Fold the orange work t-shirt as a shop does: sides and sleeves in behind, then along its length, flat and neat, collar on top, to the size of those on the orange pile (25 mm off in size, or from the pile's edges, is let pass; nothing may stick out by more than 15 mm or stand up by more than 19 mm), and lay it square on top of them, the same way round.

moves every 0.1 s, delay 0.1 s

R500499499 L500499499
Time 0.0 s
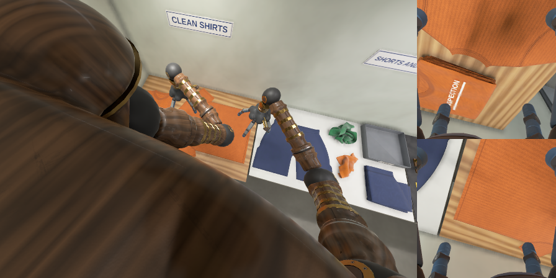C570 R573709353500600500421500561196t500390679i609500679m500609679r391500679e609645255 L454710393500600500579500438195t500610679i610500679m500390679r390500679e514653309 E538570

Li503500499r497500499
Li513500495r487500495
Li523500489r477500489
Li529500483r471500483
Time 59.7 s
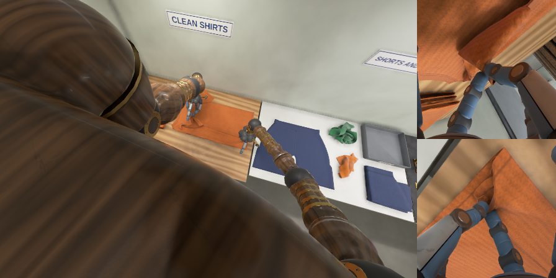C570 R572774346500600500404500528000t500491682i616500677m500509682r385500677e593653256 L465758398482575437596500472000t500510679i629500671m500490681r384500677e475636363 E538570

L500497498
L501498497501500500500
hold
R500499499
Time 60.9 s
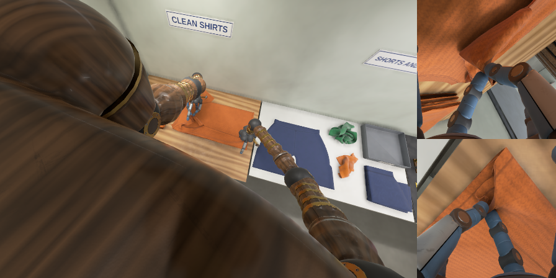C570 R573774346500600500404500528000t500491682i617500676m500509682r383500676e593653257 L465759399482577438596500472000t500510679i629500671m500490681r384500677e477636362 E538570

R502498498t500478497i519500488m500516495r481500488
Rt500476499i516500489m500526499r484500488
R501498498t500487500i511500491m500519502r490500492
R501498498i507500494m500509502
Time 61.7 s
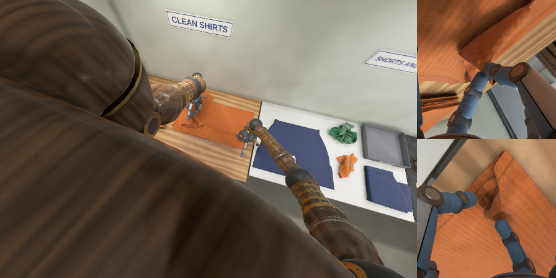C570 R574773346500600500404500528046t500468679i646500658m500532679r355500658e594653256 L465759399482577438596500472000t500510679i629500671m500490681r384500677e477636362 E538570

R501497498
hold
R501498498
hold
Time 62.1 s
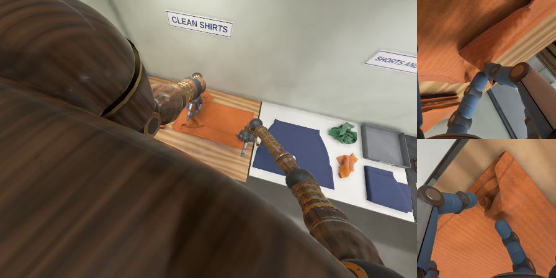C570 R574772346500600500404500528045t500468679i646500658m500532679r355500658e594653255 L465759399482577438596500472000t500510679i629500671m500490681r384500677e477636362 E538570

R501498498
R501498498
R501498498
R501499498
R501499498
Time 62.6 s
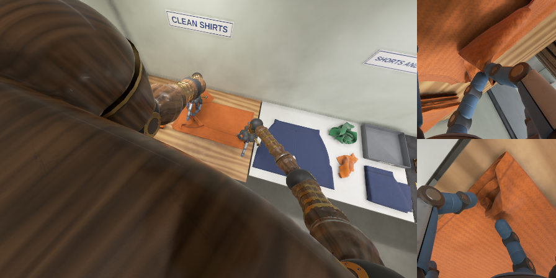C570 R574772346500600500404500528045t500468679i646500658m500532679r355500658e594653255 L465759399482577438596500472000t500510679i629500671m500490681r384500677e477636362 E538570

hold
hold
L500497497m500537471
L500497497501500500500t500486489i504500497m500524481r492500496
L500497498502500499500t500506496i510500493m500499493r480500489
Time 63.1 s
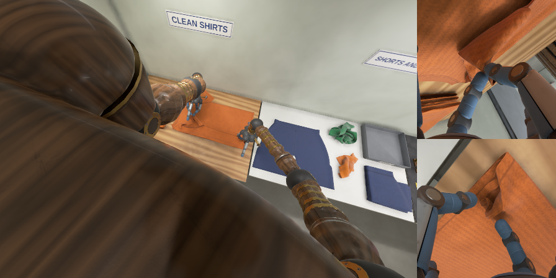C570 R574772346500600500404500528045t500468679i646500658m500532679r355500658e594653255 L465759399482576438596500472000t500510679i629500671m500490681r384500677e476636362 E538570

L501498498502500499500t500517501m500480499r478500487
L501498498502500500500t500523502i515500487m500476501r481500487
L500498499503500500500t500518502r487500490
L500498499503500499500t500507500i510500491m500491501
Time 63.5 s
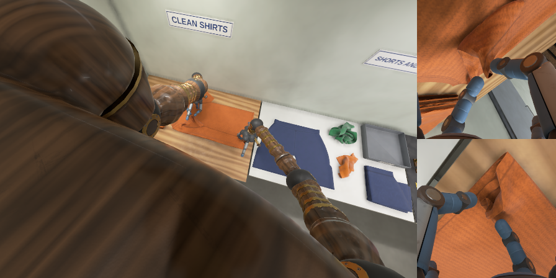C570 R574772346500600500404500528045t500468679i646500658m500532679r355500658e594653255 L465759399482578440596500472030t500525679i637500665m500476678r362500664e481637360 E538570

L500498499503500499500i506500494m500498500
L501499499i503500497
L501499499502500500500i503500497
L500498499i503500497
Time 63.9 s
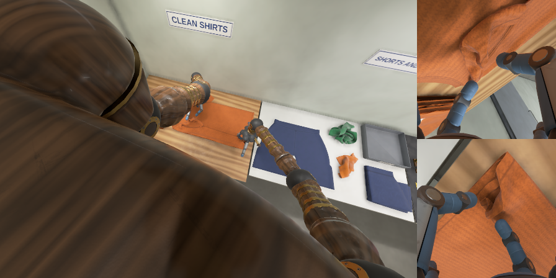C570 R574772346500600500404500528045t500468679i646500658m500532679r355500658e594653255 L465759400484581443596500472046t500533679i641500662m500467679r354500658e486638357 E538570

L500498499501500500500i503500497
L500497499502500499500
L501497499503500499500i503500497
L501496499503500500500i504500496
